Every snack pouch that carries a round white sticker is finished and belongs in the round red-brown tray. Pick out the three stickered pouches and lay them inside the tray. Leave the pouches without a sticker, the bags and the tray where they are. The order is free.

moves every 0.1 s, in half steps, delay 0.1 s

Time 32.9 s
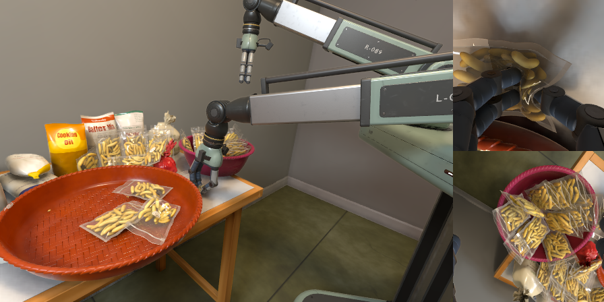C519 R516510476500600500489500401126t500425646i512574647m488574647e537456465 L486590409484598506575516436006t500510647i512486648m488486648e517524393

Lm500507499
Lm500507499
Lm500508499
Lm500508499
Lm500508498
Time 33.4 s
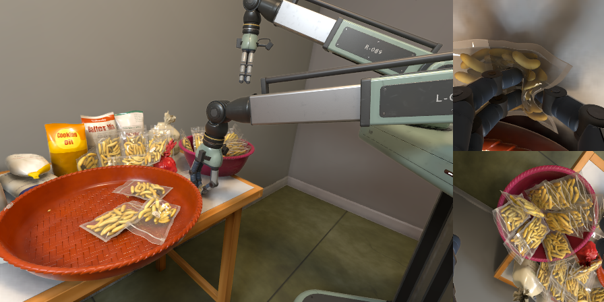C519 R516510476500600500489500401126t500425646i512574647m488574647e537456465 L486590409484598506575516436005t500511646i512486647m488491648e517525393

Lt500494497i500504498m500505497
Lt500490496i500508497m500508496
Lt500486494i500510496m500511495
L504492502i500509497
L512476510
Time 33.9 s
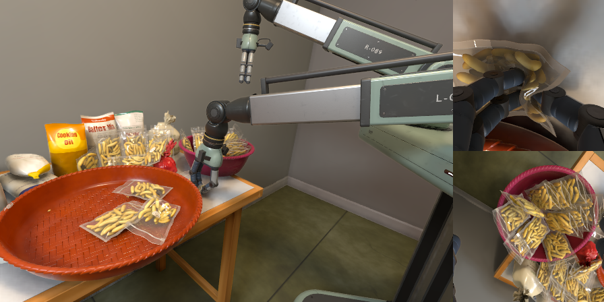C519 R516510476500600500489500401126t500425646i512574647m488574647e537456465 L486591409484598505575516436002t500509646i512488646m488492647e517525393

L514452514
L512424510t500489495
L502398504
L494378496
L490368492
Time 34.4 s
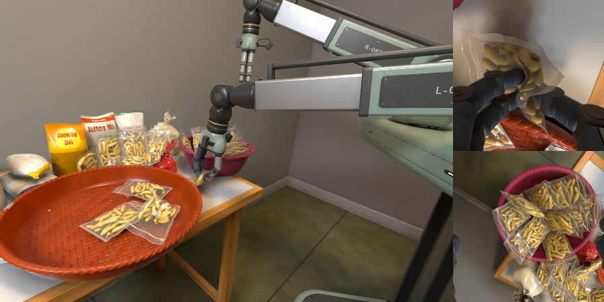C519 R516510476500600500489500401126t500425646i512574647m488574647e537456465 L488575411484599505575516436001t500508645i512489646m488492648e519512395

L488370490
L488382490m500511495
L490406492
L492434494
L496462496
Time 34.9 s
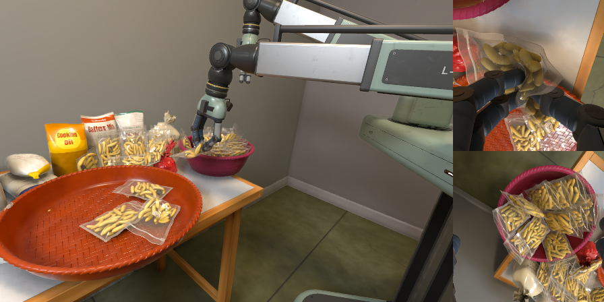C519 R516510476500600500489500401126t500425646i512574647m488574647e537456465 L486554409484599505575516436001t500508645i512489646m488491648e517493393

hold
hold
hold
hold
hold
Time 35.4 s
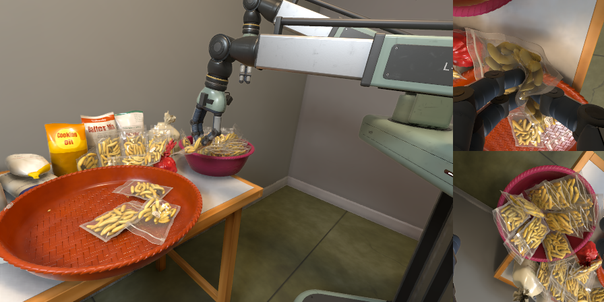C519 R516510476500600500489500401126t500425646i512574647m488574647e537456465 L485552409484599505575516436001t500508645i512489646m488491648e517492393

hold
L485500481502498504500m500510496
L467502461504496506500t500491496i500507497
L444502434508494512500
L429502413512492514500
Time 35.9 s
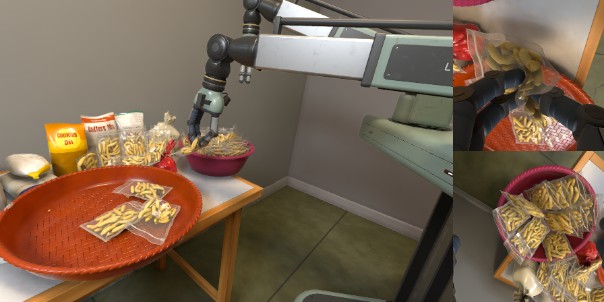C519 R516510476500600500489500401126t500425646i512574647m488574647e537456465 L481552404481598507576519437001t500508645i512489646m488491648e515492388

L415502399513490518500
L410504391513488520500m500509496
L406504389513488520500t500492497
L406504389513486520500
L406504389513486520500
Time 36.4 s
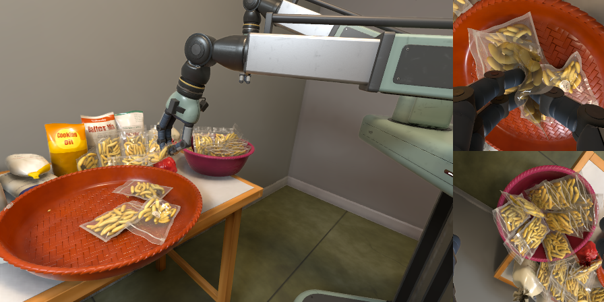C519 R516510476500600500489500401126t500425646i512574647m488574647e537456465 L465553386469594513577533445001t500508645i512489646m488491648e508495372

L406504389513488520500
L406504387511488522500
L406504387511488522500
L408506389513488520500
L410512389513488520500
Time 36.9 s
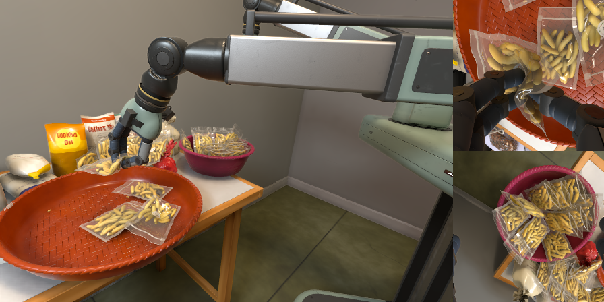C519 R516510476500600500489500401126t500425646i512574647m488574647e537456465 L445554363455587518575548455001t500508645i512489646m488491648e499499350

L416528393513488520500
L427552399511488520500
L457584422508490514500
L486608447i500506498
L507614470
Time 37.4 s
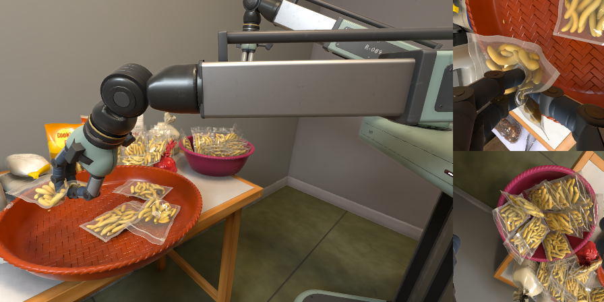C519 R516510476500600500489500401126t500425646i512574647m488574647e537456465 L430566343442579521571561466001t500508645i512489646m488491648e490514330

L517604485
L516584491
L514564492
L508540496
hold
